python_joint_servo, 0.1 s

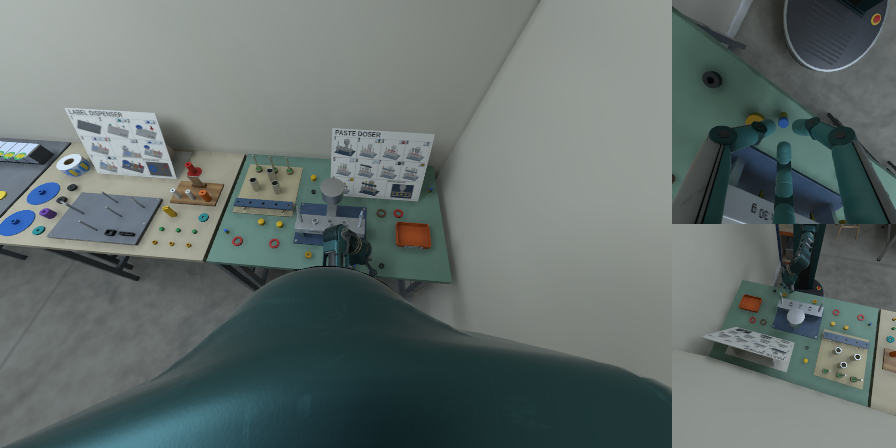R joints 9 1 94 -40 -92 -96, 377 -116 49, 0 0 -100, 9 100 0, 24, tips 0 -20 152, 17 10 153, -17 10 153. Torso joints 804. Base. Camera 95 -8 873, 49 -6 -87, -12 -99 0
arm.servo_j([0.150, 0.019, 1.647, -0.694, -1.601, -1.680])
arm.gripper.move(0.024)
arm.move_thumb(0.000, -0.020, 0.152)
arm.move_index(0.017, 0.010, 0.153)
arm.move_middle(-0.017, 0.010, 0.153)
torso.move(0.804)
base.move(0.000, 0.000, 0.000)

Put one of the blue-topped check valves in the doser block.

arm.servo_j([0.146, 0.023, 1.624, -0.699, -1.592, -1.669])
arm.move_thumb(0.000, -0.020, 0.153)
arm.move_middle(-0.018, 0.011, 0.153)
